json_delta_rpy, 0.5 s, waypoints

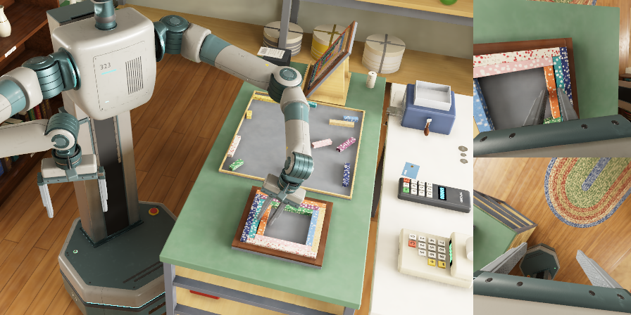R 491 -362 271, -1 0 -100, -47 -88 0, 128. L 663 181 34, -26 -18 -95, -77 -55 31, 29. Base. Camera 1532 -737 1341, -57 51 -64, 64 77 4

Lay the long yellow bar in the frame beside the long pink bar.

{"right": {"position": {"x": 0.2, "y": -0.1, "z": -0.1}}, "left": {"position": {"x": -7.4, "y": -5.5, "z": 3.2}, "rotation": {"roll": 0.3, "pitch": 0.1, "yaw": 0.0}}, "base": {"forward": -0.2, "left": 0.1, "turn_left": 0.0}}
